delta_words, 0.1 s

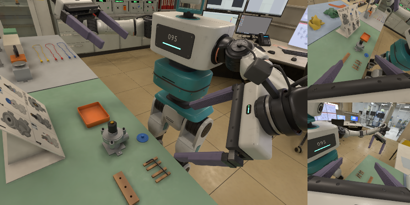R -116 151 559, 82 46 -34, -38 -2 -93, 128. L 106 273 295, -52 69 50, 31 -39 87, 128. Base. Camera 612, 5 57 82, 100 -8 0

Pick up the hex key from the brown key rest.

R right 0 L left 4 down 14 cw 2 tipright 1
